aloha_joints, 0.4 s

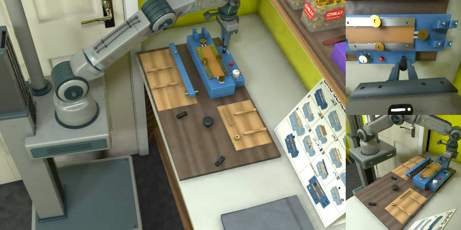R joints -11 56 23 56 -20 72 21, 683 245 122, 0 0 -100, -18 98 0, 20. Torso joints 467. Camera 217 -1179 1383, 11 64 -76, 98 -17 0
[-0.192, 0.970, 0.407, 0.986, -0.351, 1.250, 0.366, 0.18, 0.467]

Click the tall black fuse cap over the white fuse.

[-0.192, 0.972, 0.407, 0.989, -0.351, 1.244, 0.368, 0.00, 0.467]
